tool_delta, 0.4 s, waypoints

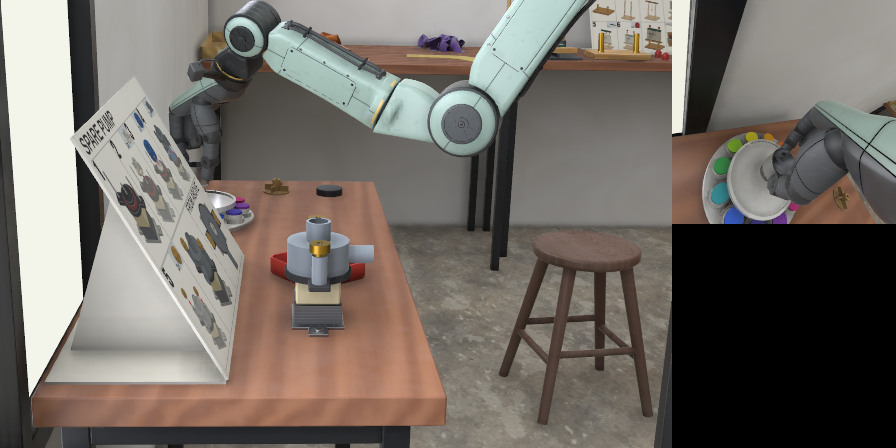R -220 375 1591, -1 100 -1, -68 0 73, 21, tips 19 28 148, 20 83 150, 8 54 75, -13 51 67. Base. Camera 466, 1 28 96, 100 -2 0

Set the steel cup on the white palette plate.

R499500501500499573485t501512498i502487497m500500501r500500500 B500500500
